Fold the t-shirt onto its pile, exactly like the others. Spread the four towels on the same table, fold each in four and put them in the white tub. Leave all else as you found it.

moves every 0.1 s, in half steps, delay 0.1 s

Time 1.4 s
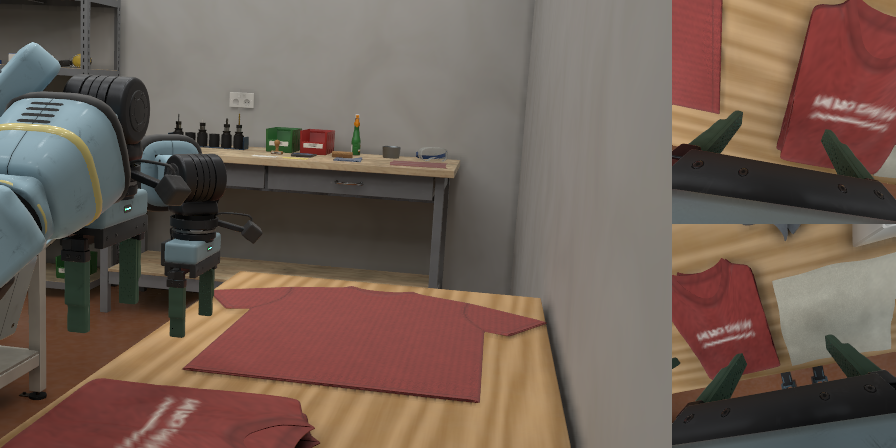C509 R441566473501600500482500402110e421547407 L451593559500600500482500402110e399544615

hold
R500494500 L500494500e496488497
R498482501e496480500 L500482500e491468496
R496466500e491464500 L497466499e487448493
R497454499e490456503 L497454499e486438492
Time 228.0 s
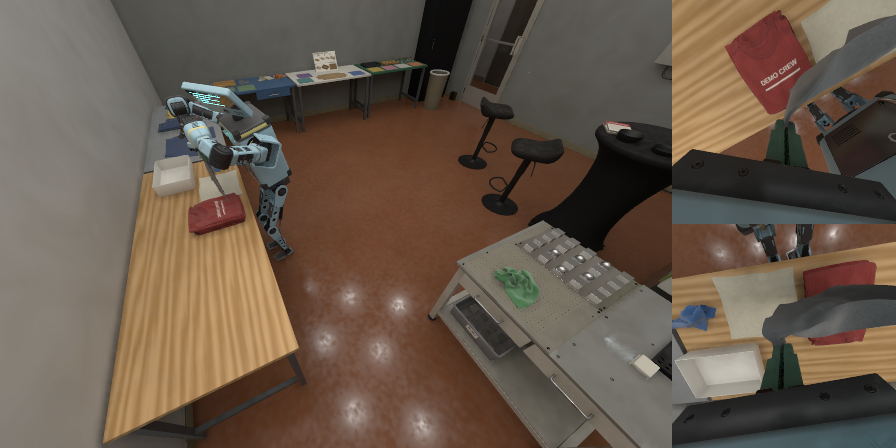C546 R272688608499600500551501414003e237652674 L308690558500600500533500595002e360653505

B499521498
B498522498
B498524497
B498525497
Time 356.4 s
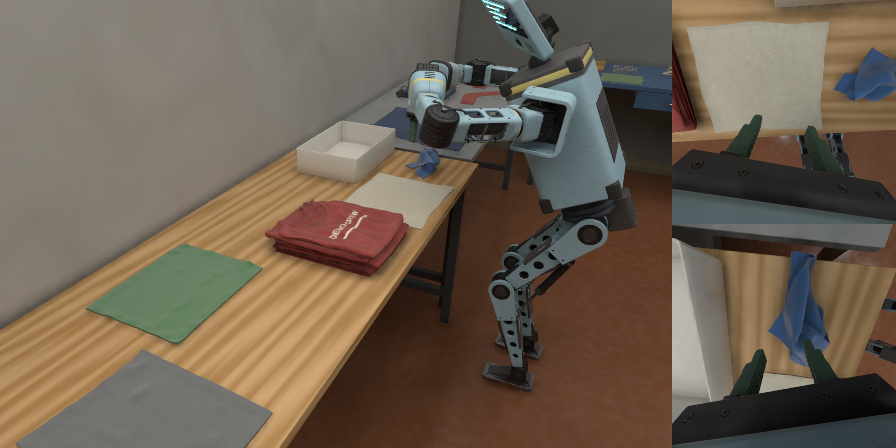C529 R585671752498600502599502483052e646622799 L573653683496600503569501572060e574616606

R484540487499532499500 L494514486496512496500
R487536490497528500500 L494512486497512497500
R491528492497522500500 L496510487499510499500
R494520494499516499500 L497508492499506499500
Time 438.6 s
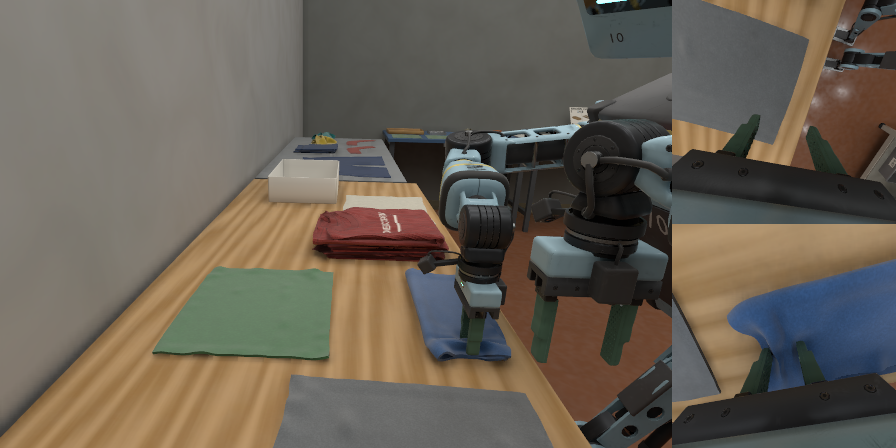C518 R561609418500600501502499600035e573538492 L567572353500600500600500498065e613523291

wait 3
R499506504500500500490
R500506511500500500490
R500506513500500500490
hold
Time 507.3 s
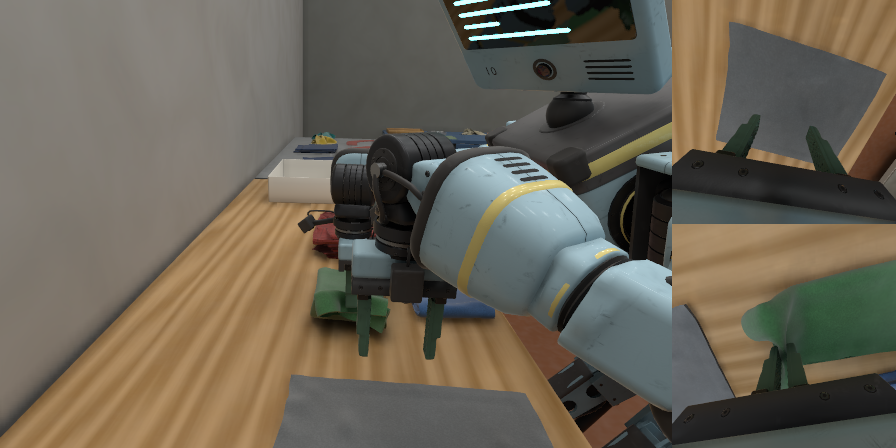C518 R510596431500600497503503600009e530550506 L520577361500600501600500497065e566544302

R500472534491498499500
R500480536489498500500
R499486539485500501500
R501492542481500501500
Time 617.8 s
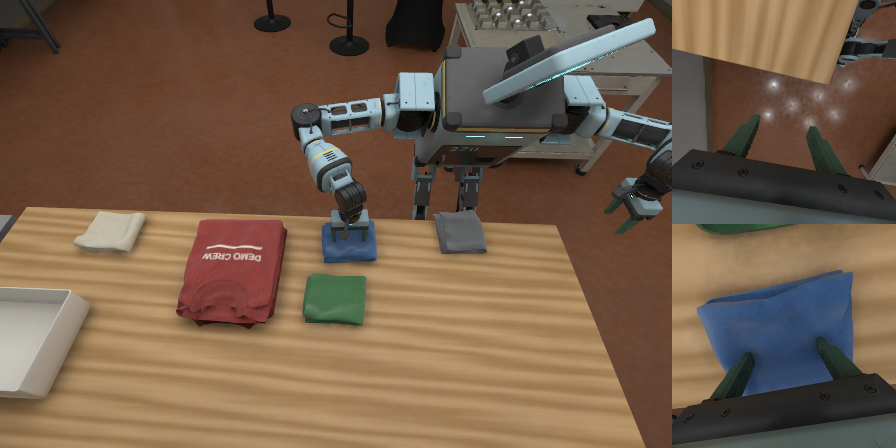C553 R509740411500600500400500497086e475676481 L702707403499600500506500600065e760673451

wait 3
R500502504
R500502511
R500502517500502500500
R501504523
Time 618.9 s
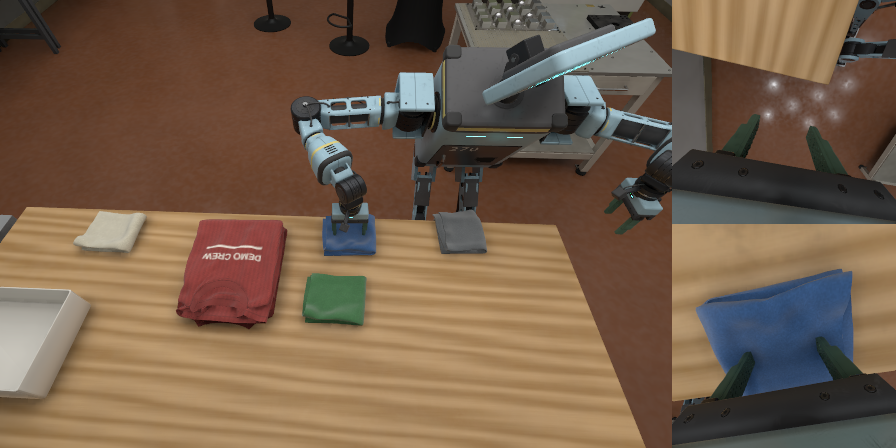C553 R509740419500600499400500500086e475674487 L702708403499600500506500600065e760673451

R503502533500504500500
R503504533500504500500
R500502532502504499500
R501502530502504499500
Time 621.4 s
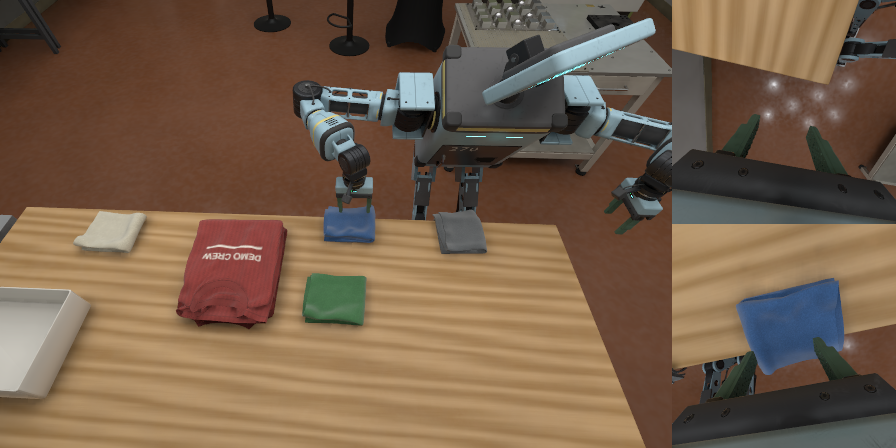C553 R514723430505600494400505506079e475668501 L702707403500600500506500600065e760673451

R545466484492500490500
R539474489493500492500
R529482491493500494500
R514492497
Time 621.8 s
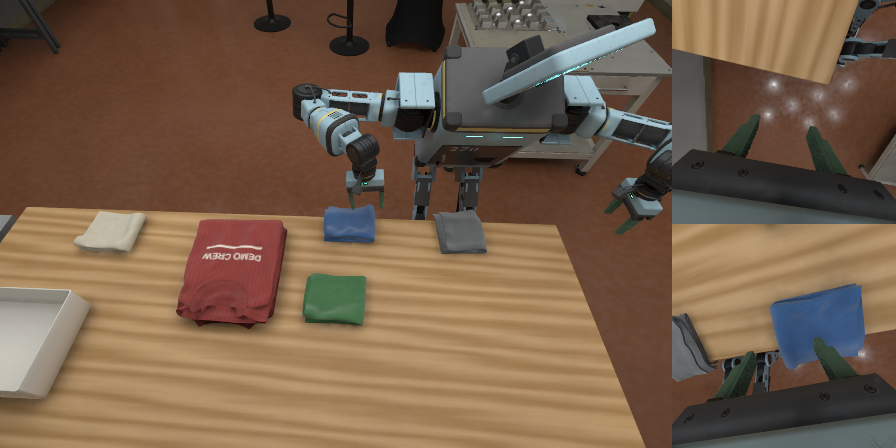C553 R524715427512598487401512505079e475669498 L702708403500600500506500600065e760673451

R504498499
R500500500
hold
hold
B497498500
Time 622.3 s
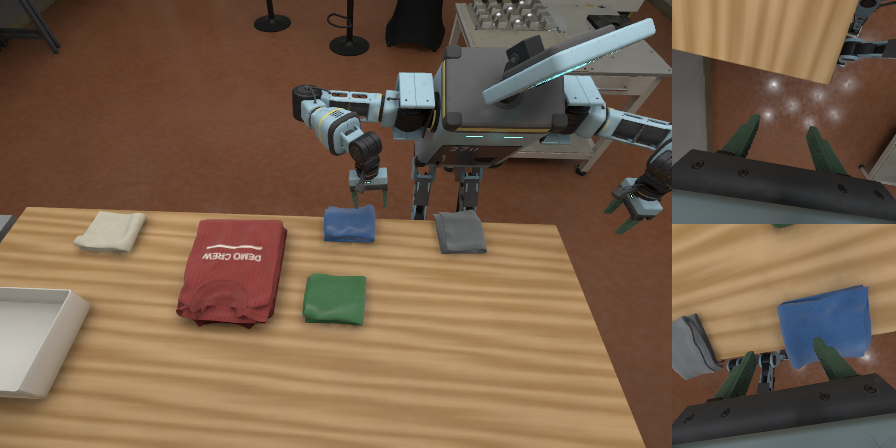C553 R526714426513598485401514505079e475669497 L702707403499600500506500600065e760673451

B492493500
B486488499
B481483498
B476479498
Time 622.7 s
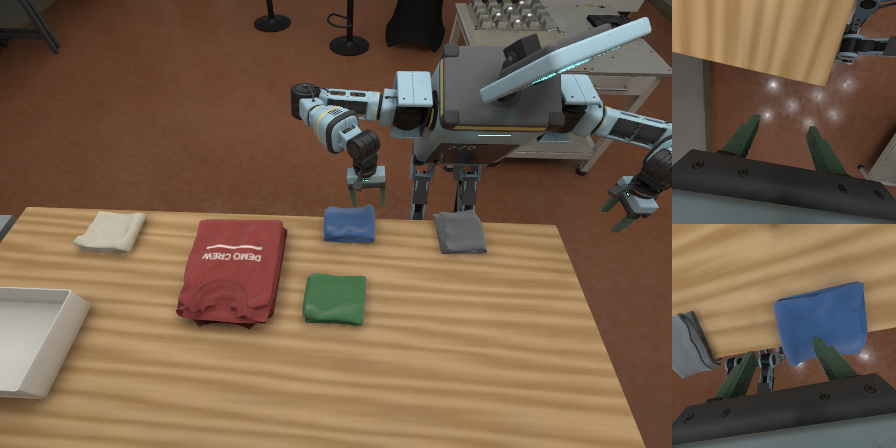C553 R523714429513598486401514505079e472669501 L700708406499600500507500600065e757673454

B471475499
B467472499
B464469498
B462467497
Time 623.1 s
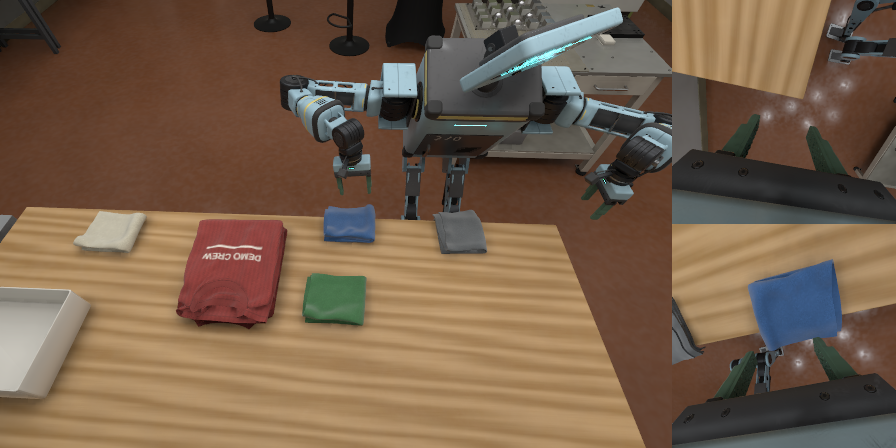C553 R513714443513598486401514506079e462669514 L689708418499600500507500600065e747673466

B460465497
B459464498
B459464498
B459465497
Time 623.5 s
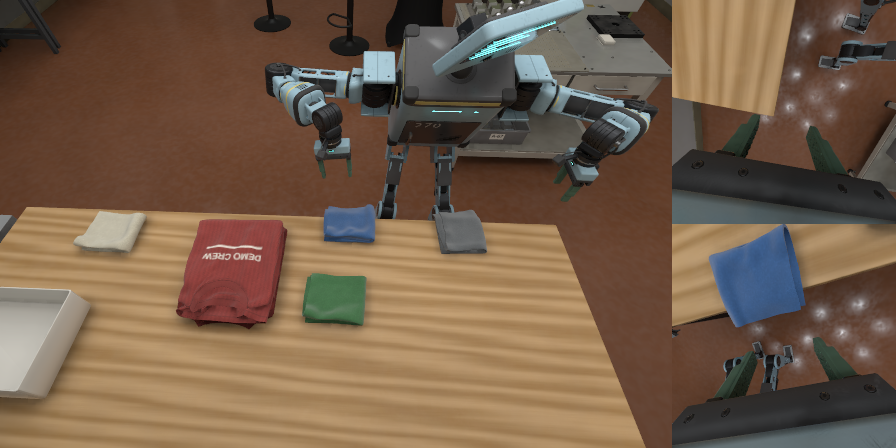C553 R497714462513598485401514507079e448669534 L673708436499600500508500600065e732673483

B460466497
B462467498
B465469498
B468472498
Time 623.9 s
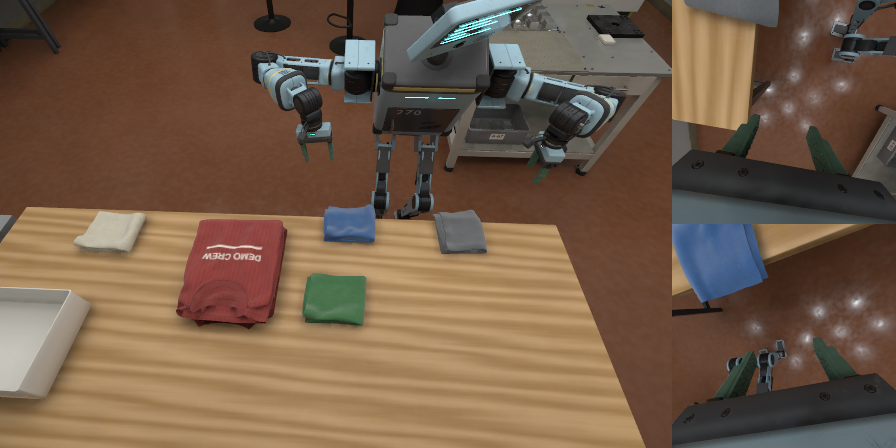C553 R482714482513598485401514507079e433669554 L658707455500600499509501600065e717673501

B472476498
B476480499
B481484499
B487488499
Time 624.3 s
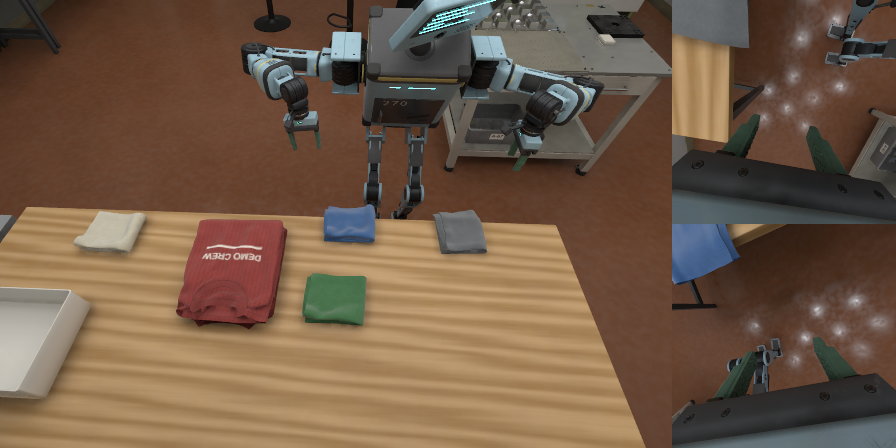C553 R471714496513598485401514508079e423669568 L647707468500600499509501600065e706673514

B492493499
hold
hold
hold
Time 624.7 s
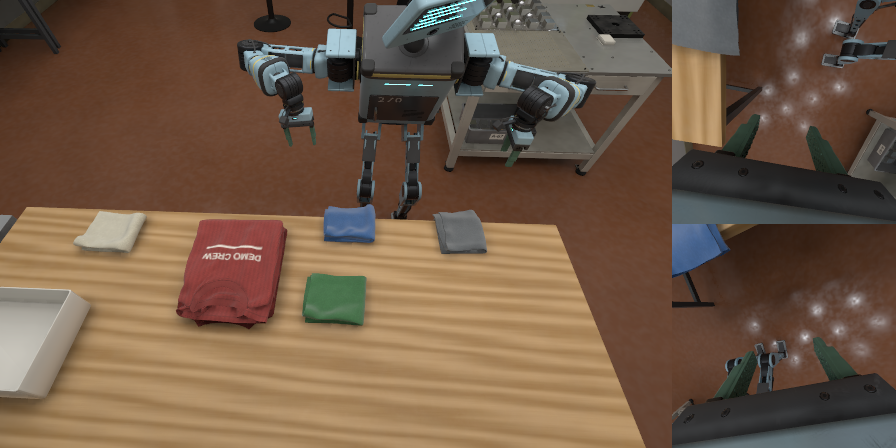C553 R468714500513598485401514508079e420669573 L643707472500600499509501600065e703673518

hold
hold
hold
hold
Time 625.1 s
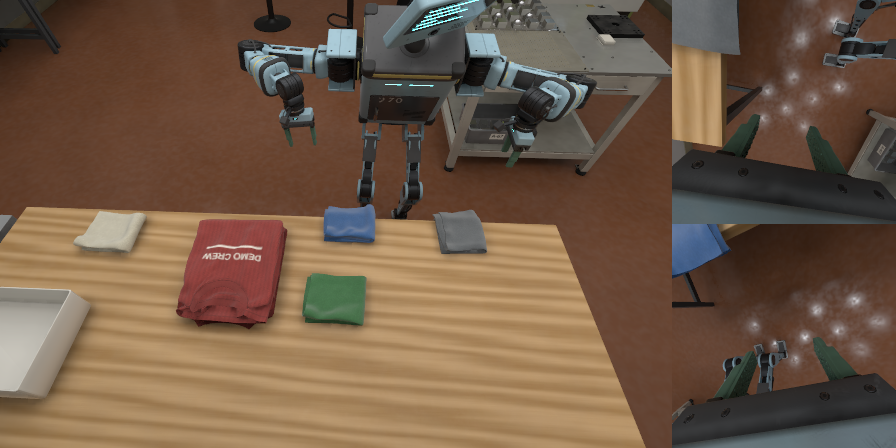C553 R468714500513598485401514508079e420669572 L644707471500600500509500600065e703673517

hold
R502500499
R506502498499502498500
R514504492500504494500
R525506486499506487500
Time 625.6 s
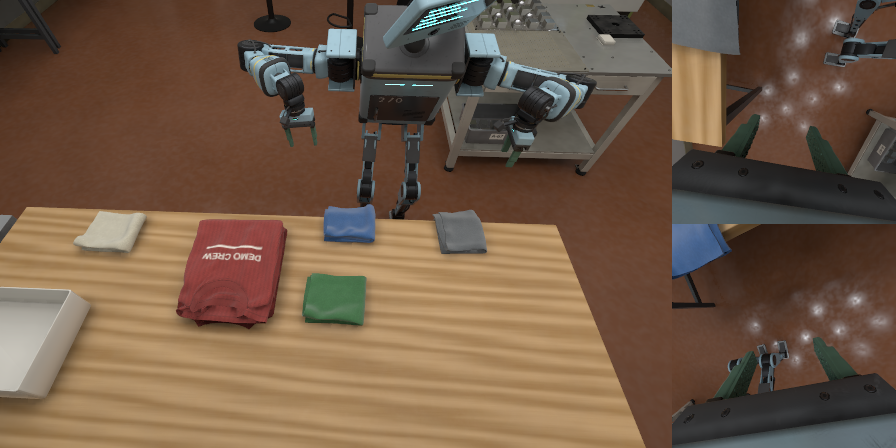C553 R469714500514598485402515509079e420669572 L644707471499600500509500600065e703673517

R534508482498508484500
R541510479499512481500
R551512476499514477500
R561512474501518471500
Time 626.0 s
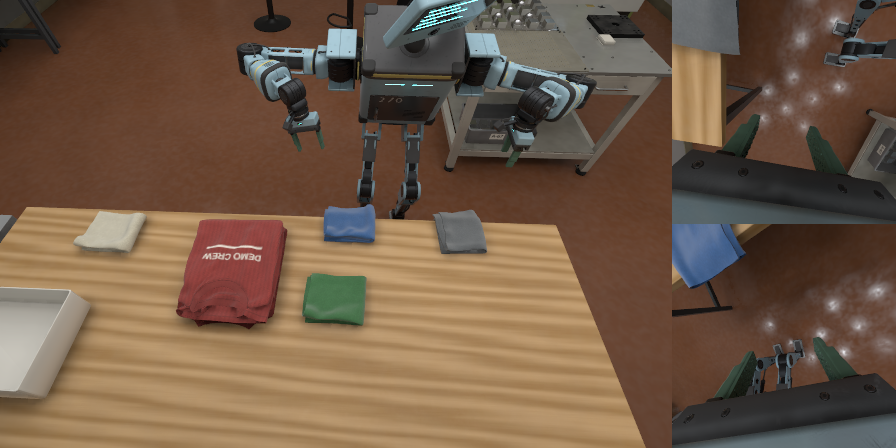C553 R477716495525595483405528516079e419670568 L644707471500600500509500600065e703673517

R566510471502522467500
R574508470504524462500
R581506470508526456500
R585504470511528452500
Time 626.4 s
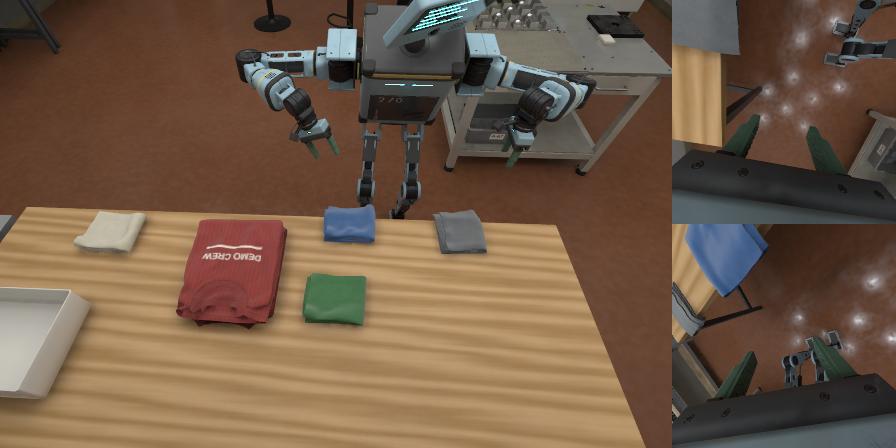C553 R493719489547586479420551532079e419673561 L644707471500600500509500600065e703673517

R587500470514530449500e506530465
R590496471519534445500e504538468
R587492470526536440500e508542467
R582486467529538439500e511544468
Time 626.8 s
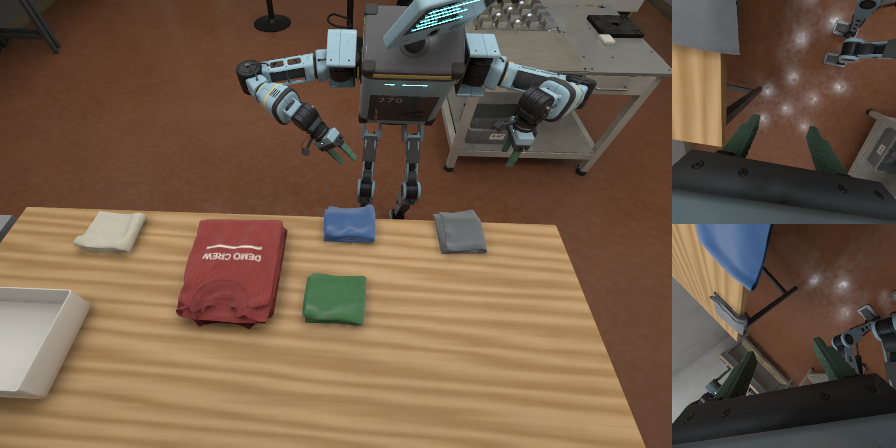C553 R512718482572565475456570556079e420680553 L644707471499600499509501600065e703674517

R577484465535540437500e512548470
R568480464538540433500e514552475
R557480464543540429500e518558480
R545482461545540430500e518562486
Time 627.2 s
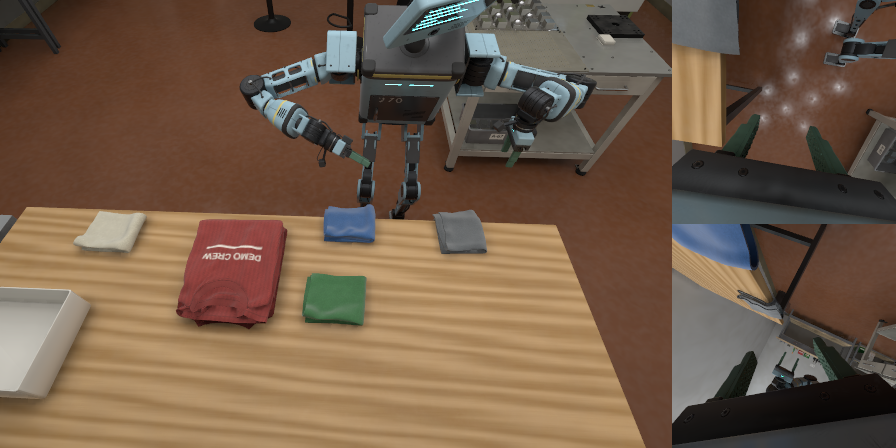C553 R529714474587533464510559580079e423690546 L644708471500600500509500600065e703673517

R531488460549540429500
R518492458548540427500
R507500458549540429500e528564500
R494510459549538429500e527560504
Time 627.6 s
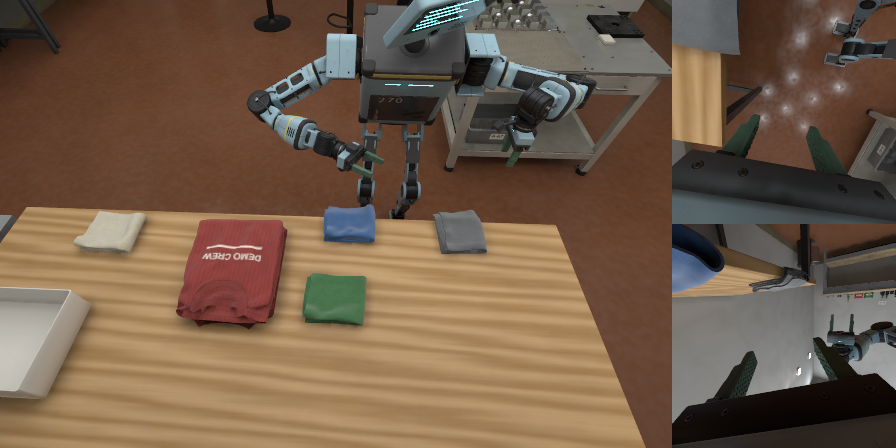C553 R535712465583501444556508583079e428704544 L644707471499600500509500600065e703673517

R483518464547538429500
R475528469545538430500
R468538474544536433500e532556520
R464544480541536436500e529548519
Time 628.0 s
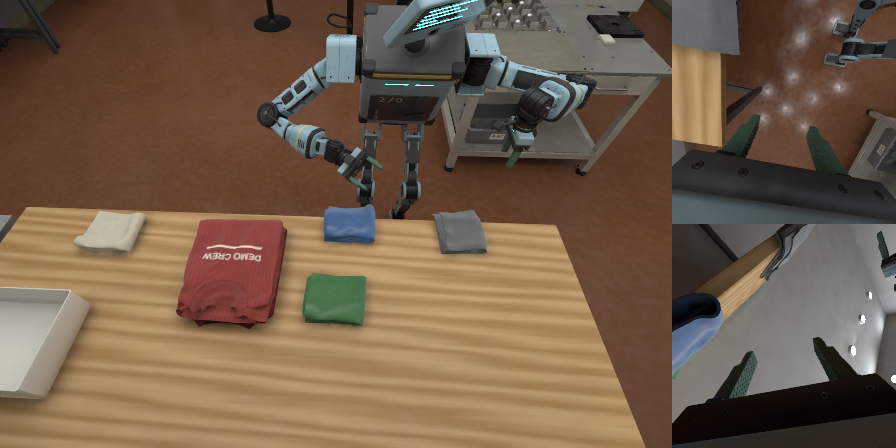C553 R530717457560487421563447557079e434718546 L644708471499600500509500600065e703673518

R461550488537536442500e530546522
R459554495534536445500e532544526
R461556500531534449500e530540527
R464556506526534453500e529536525
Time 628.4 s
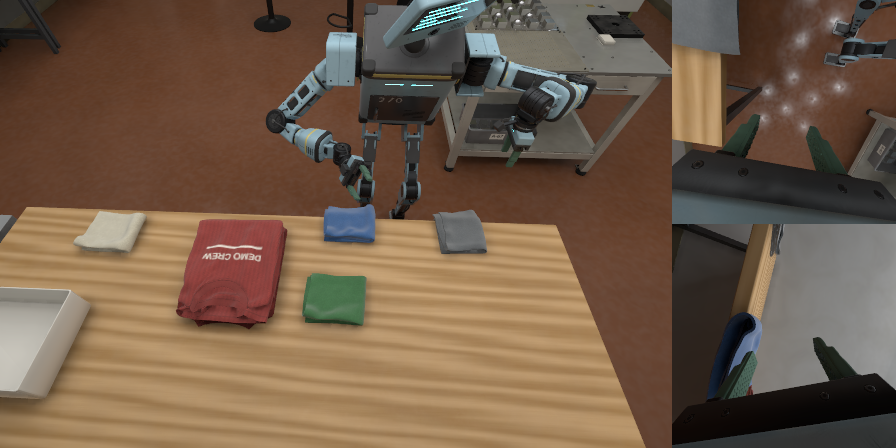C553 R522728455531491405541411522079e441728551 L644707471499600500509501600065e703673517

R466554512522532459500e527532526
R469550514519528467500e523526525
R474544515517524472500e520520522
R478538515514520475500e517516517
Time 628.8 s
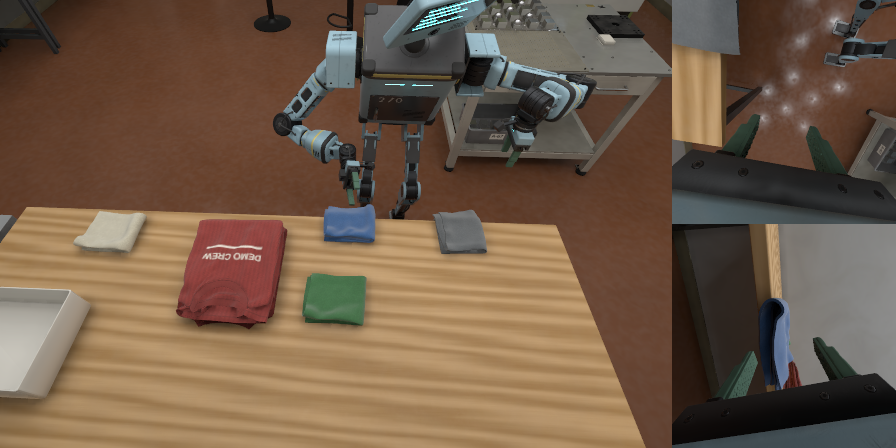C553 R514740458507501400515401500079e447735557 L644707471499600500509500600065e703673517

R484530515510518481500e514514514
R487524512507514486500
R492514507505508491500
R497506503
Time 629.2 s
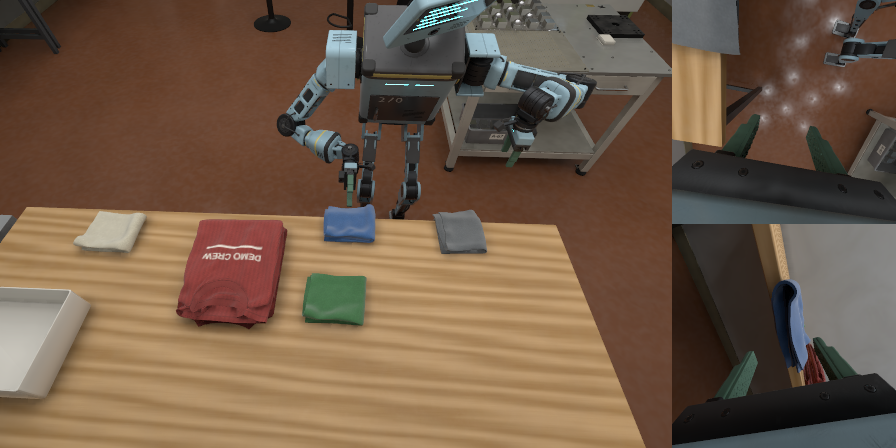C553 R511746460496508400500400492079e450738560 L644707471499600500509500600065e703673518

hold
hold
L491518493494500500520
L483538483486498501500
L475552475478498500500
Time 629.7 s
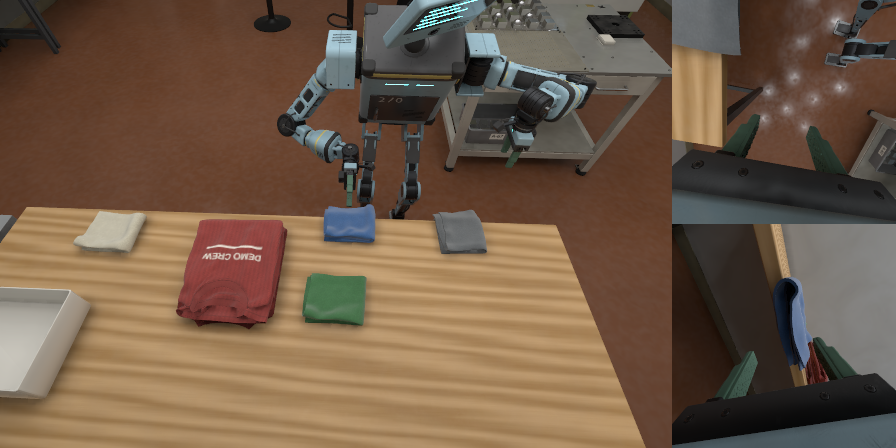C553 R511746461495509400500400491079e450738560 L643709471499600498509502600071e703674517

L468562470472498500500
L463568467468498502500
L464568469468496502500
L465562471467496503500
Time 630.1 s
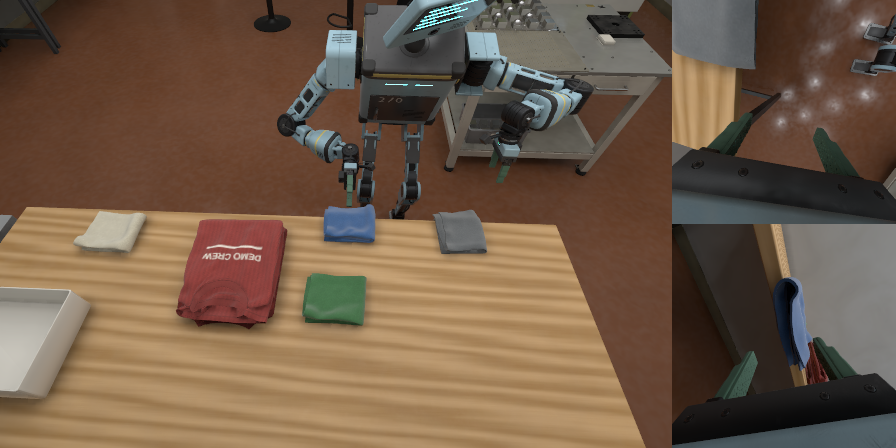C553 R511746461496509400500400491079e450738560 L636722464499598478507522597085e702679517

L466554475467496503500
L467544481467498503500
L466536486467498503500
L468530489466500501500
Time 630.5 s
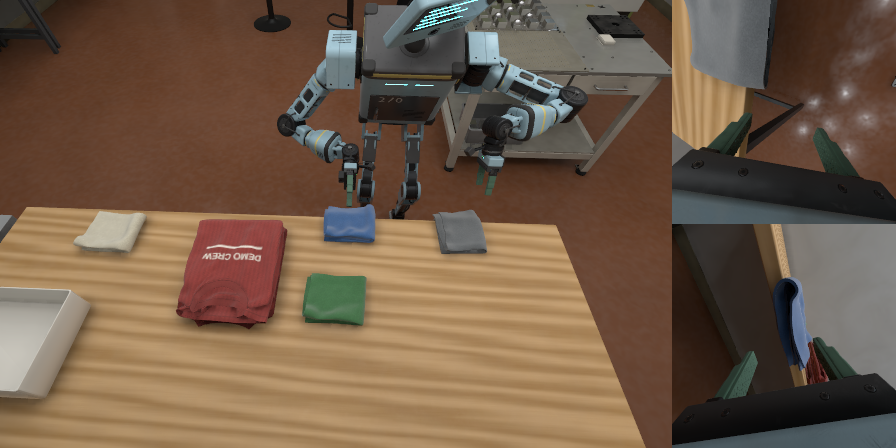C553 R511746461496509400500400491079e450738560 L629735459498589455504545589085e701686515

L468528491466500501500e487532490
L468526491467500503500
L468522491467500503500
L471522492466500501500
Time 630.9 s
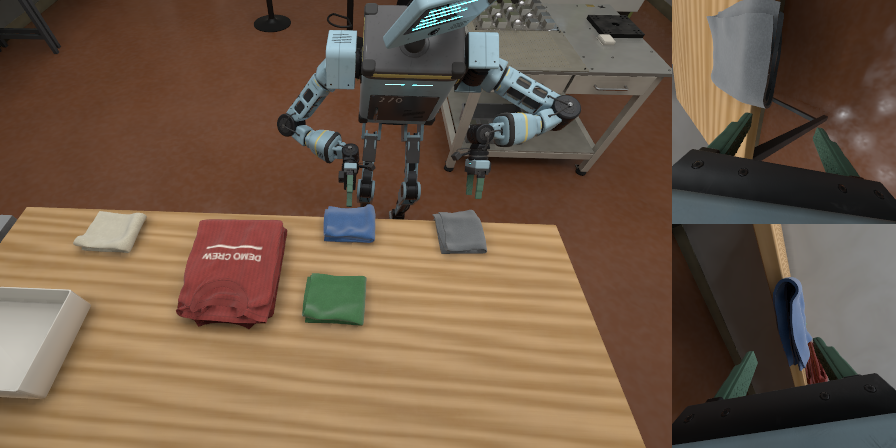C553 R511746461496509400500400491079e450738560 L621741457497575434503567575085e698693513

L473520491466500501500
L473518491466500501500
L472514494466500501500
L473512496466500501500
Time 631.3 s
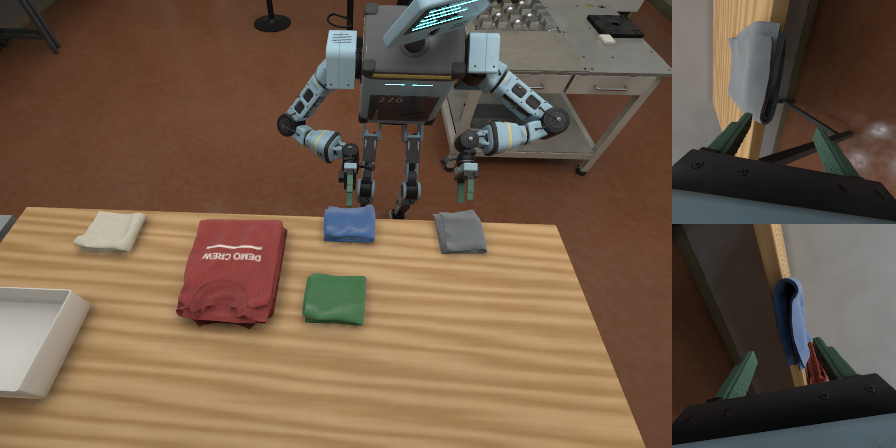C553 R511746461496509400500400491079e450738560 L615746455496555417502583555085e693704512

L473510496466500501500e474540495
L475506497466500501500e472536494
L476502499468500502500
L478502500470500501500
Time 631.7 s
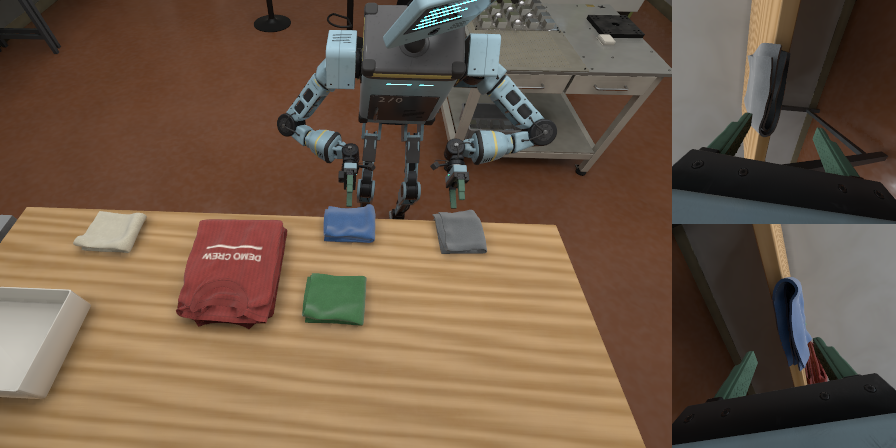C553 R511746461496509400500400491079e450738560 L609748455496532405502595532085e687713511

L483498500472500500500
L487498501478500500500
L490498502486500501500
L494498502492500501500
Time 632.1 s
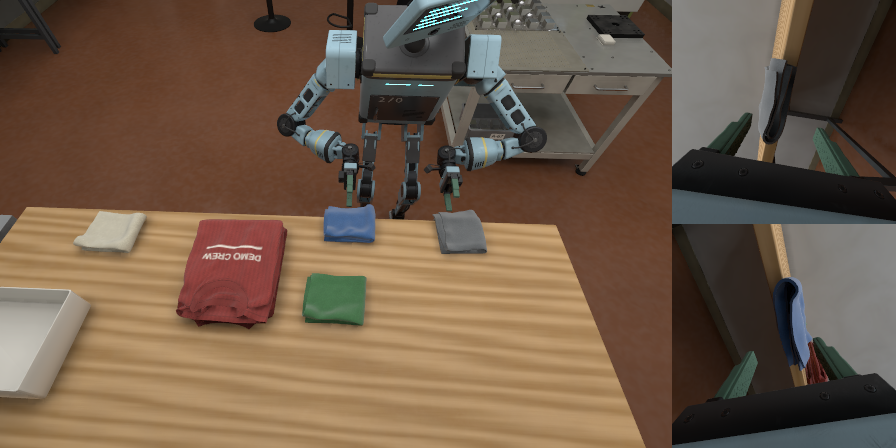C553 R511746461496509400500400491079e450738560 L605748455496512401501599512085e682720511

hold
hold
R499500492496500500491 L501500491497500499484
R497500482492500501500 L500498483494500500500
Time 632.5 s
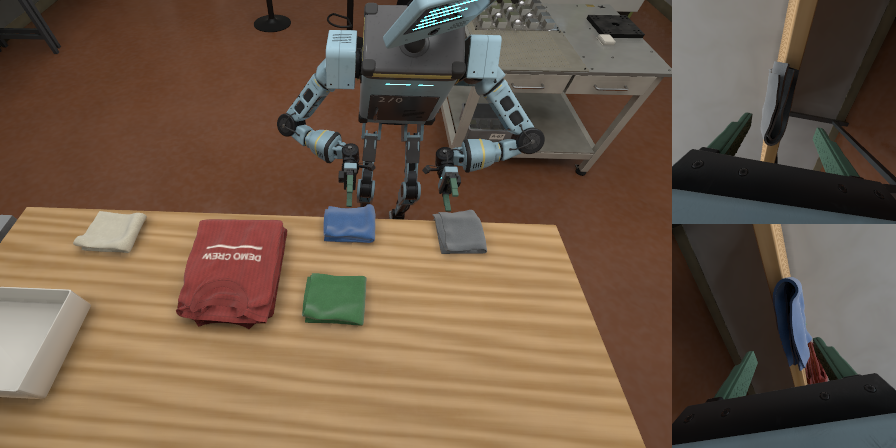C553 R511746461496509400500400491079e450738560 L604748455496509400500600509085e681721511

R498498473489500500500 L499498477489502500500
R498496468487500501500 L500498472487502501500
R499496464485500500500 L499496466485500500500e488500486
R495496461485500500500 L499496464483500500500e486500482
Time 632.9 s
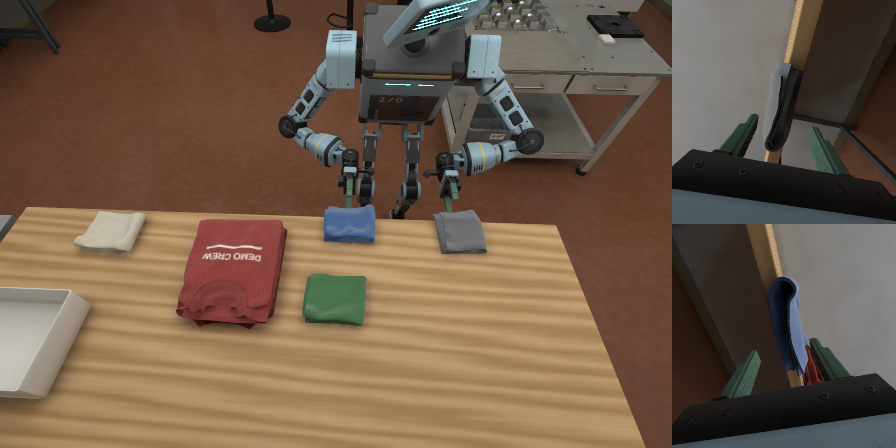C553 R510746455495501400500400499070e452740558 L604747450495501400500600501069e680721510

R497496460486500501500 L499496464486500501500
R498496462487500501500 L499496464489500500500
R499498466492500501500 L499496464492500501500
R498498468496500500500 L498498468494500500500
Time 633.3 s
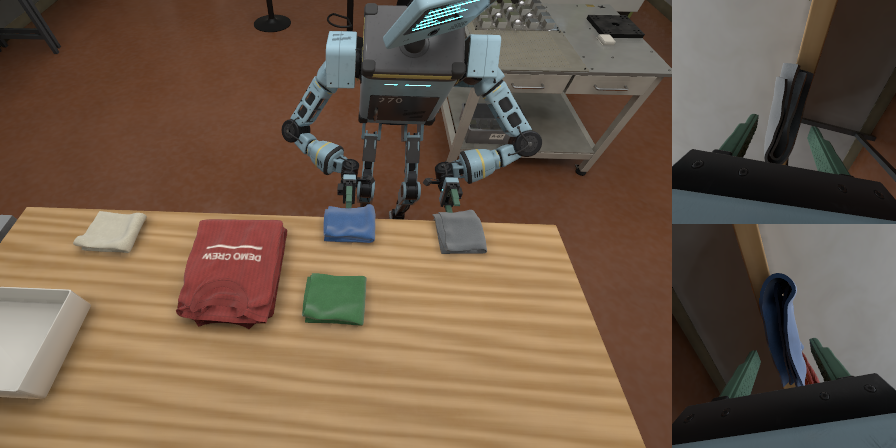C553 R509745447495490401501401510070e456742554 L604746442495490401500599490069e677722507

R499498475496500500500 L499498477
R500498483 L501498482497500499500
R501500493
R499500498 L499500498
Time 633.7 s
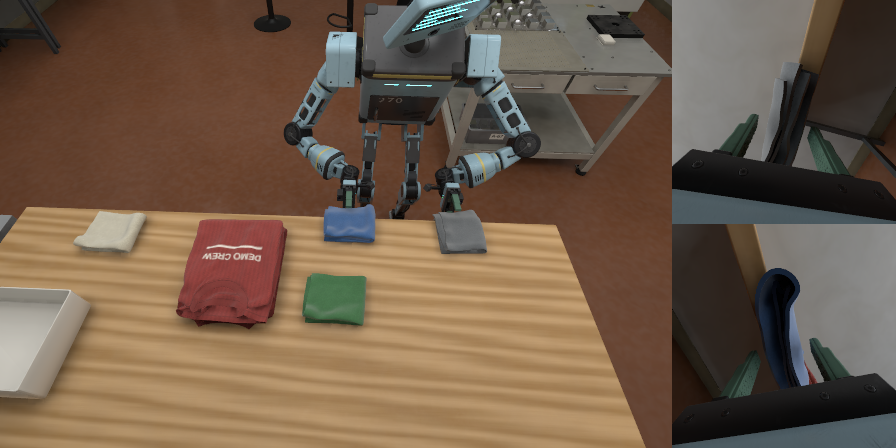C553 R509745441495486401501401514070e458743550 L603746436495486401500599486069e675722506

hold
hold
R500496500 L500496500
R500492500 L500490500
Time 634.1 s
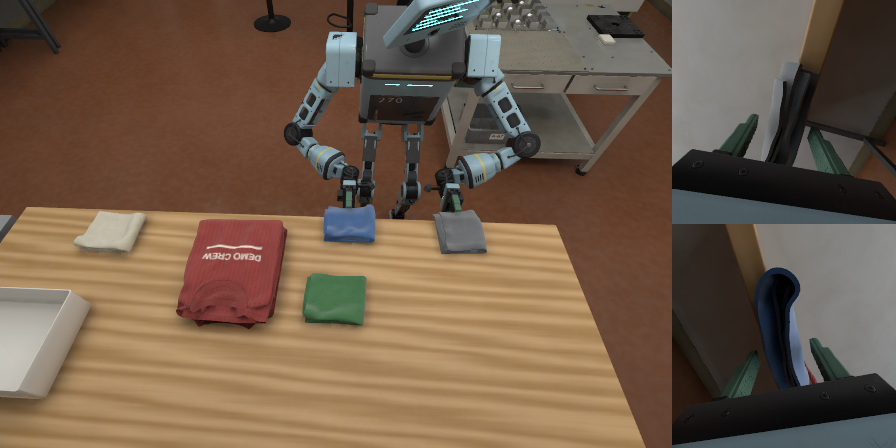C553 R509745441495486401501401514070e458743550 L603746436495486401500599486069e675722505

R500486500 L502486499501500502500
R500484500e491492495 L501486502
R501484504500498500500 L500484504
R501484508502498499500 L501484508502500499500
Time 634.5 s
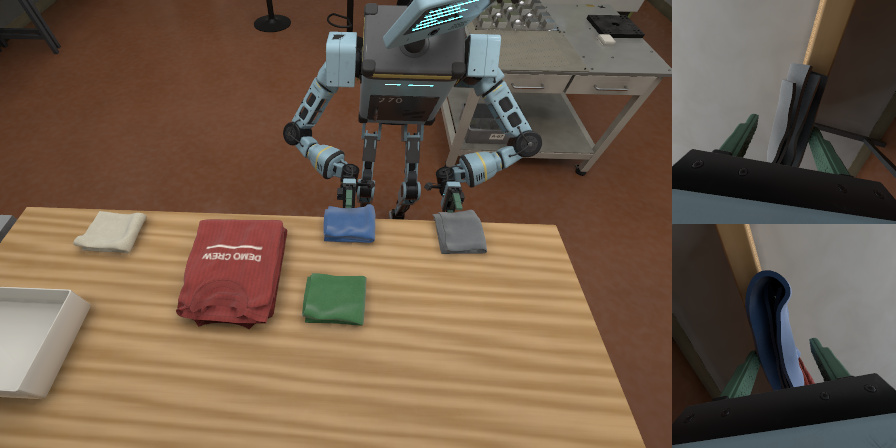C553 R509742441495486401501401514070e457742549 L603743436495487401499599487069e676721505

R500486511504500500500 L500484511504500500500
R500486511504500500500 L500484511504500500500
R500484506506500500500 L500486506506500500500
R499484503508500499500 L500484504508500499500e506486493
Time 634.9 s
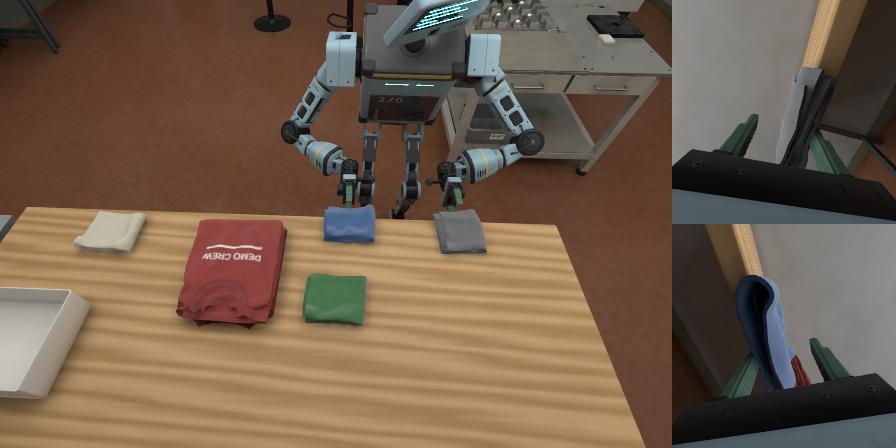C553 R509739443496489401501401511070e455740550 L603740438495489401499599489069e678719506

R499486498511500500500 L499486498511500500500
R499490492511500500500 L499490492511500500500
R501494487508500499500 L499494487508500499500
R501498487506500500500 L500498485506500500500
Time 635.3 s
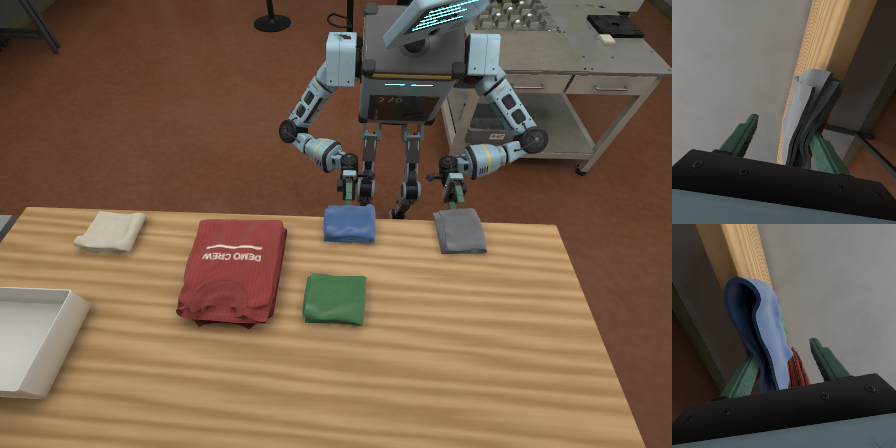C553 R509736442496496400500400504070e453739548 L603737438495497400499600497069e679716505

R499500487 L501500487
R498500490503500501500 L500500489
R500500494
L499500498502500499500
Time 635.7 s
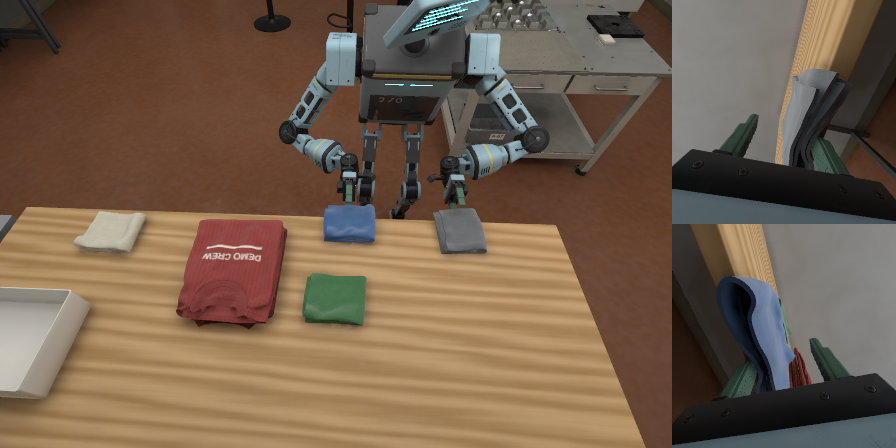C553 R509735440496500400500400500070e454739546 L603737435495500400500600500069e679715504

hold
hold
R500514500500500500460 L500514500500500500460
R500526500500500500460 L500526500500500500460
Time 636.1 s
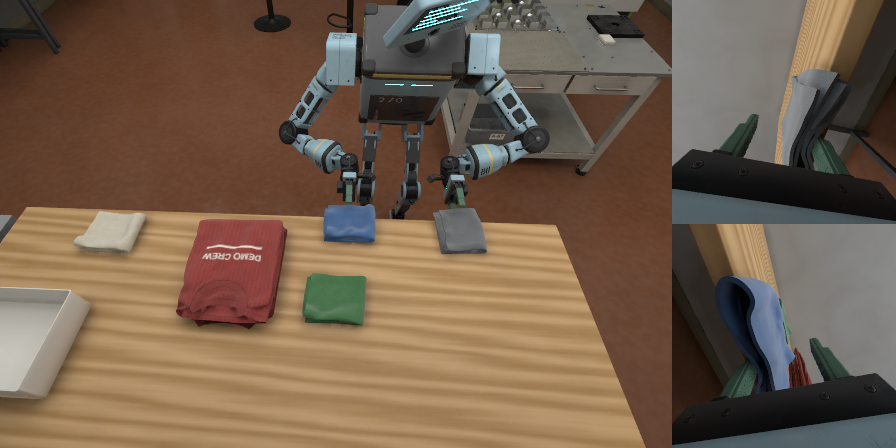C553 R509735439496500400500400500070e454739546 L603737435495500400500600500069e679715504

R501526502500500500460 L500526500500500500460
R501520502500500500460 L500520500500500500460
R500514500499500498466 L500514500500500500462
R500510500 L500510500
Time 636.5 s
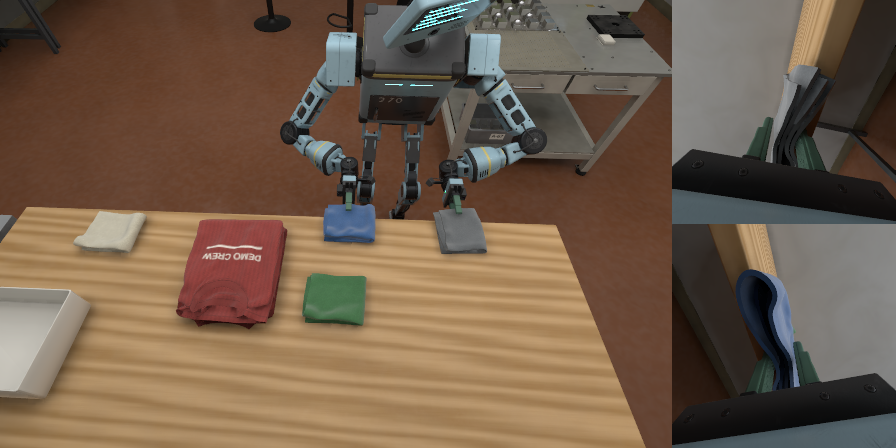C553 R509740439496500400500400500020e455740547 L603742435495500400500600500024e678717505

hold
hold
hold
hold
